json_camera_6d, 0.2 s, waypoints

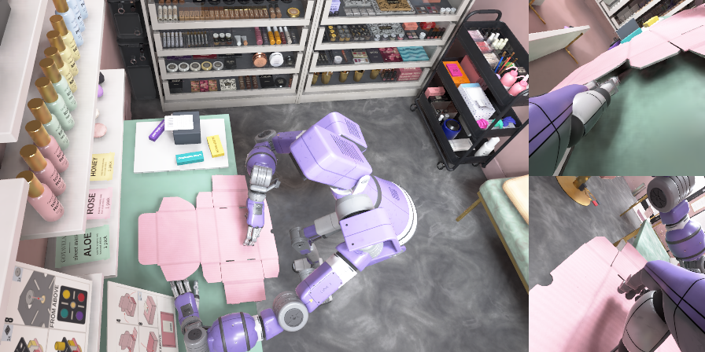R -57 197 1453, -40 57 72, 19 82 -54, 96, tips 17 -11 123, 21 106 124, 4 106 125, -13 107 122. L -260 437 1348, -21 25 95, 35 92 -17, 29, tips 55 -104 75, 26 -142 97, 4 -153 102, -17 -145 97. Base. Camera 2180, 8 -53 -84
{"right": {"position": [-0.057, 0.197, 1.453], "rotation": [0.895, 0.081, 0.440, 0.191, 0.819, -0.541], "gripper": 0.096, "thumb": [0.017, -0.011, 0.123], "index": [0.021, 0.106, 0.124], "middle": [0.004, 0.106, 0.125], "ring": [-0.013, 0.107, 0.122]}, "left": {"position": [-0.260, 0.437, 1.348], "rotation": [0.913, -0.298, 0.278, 0.352, 0.921, -0.166], "gripper": 0.029, "thumb": [0.055, -0.104, 0.075], "index": [0.026, -0.142, 0.097], "middle": [0.004, -0.153, 0.102], "ring": [-0.017, -0.145, 0.097]}, "base": [0.000, 0.000, 0.000]}

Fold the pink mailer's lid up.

{"right": {"position": [-0.091, 0.195, 1.454], "rotation": [0.865, 0.119, 0.488, 0.194, 0.818, -0.541], "gripper": 0.096, "thumb": [0.018, -0.012, 0.123], "index": [0.021, 0.106, 0.124], "middle": [0.004, 0.106, 0.125], "ring": [-0.013, 0.107, 0.122]}, "left": {"position": [-0.260, 0.437, 1.348], "rotation": [0.913, -0.298, 0.279, 0.351, 0.922, -0.164], "gripper": 0.029, "thumb": [0.056, -0.103, 0.075], "index": [0.027, -0.142, 0.098], "middle": [0.004, -0.153, 0.102], "ring": [-0.017, -0.145, 0.097]}, "base": [0.000, 0.000, 0.000]}
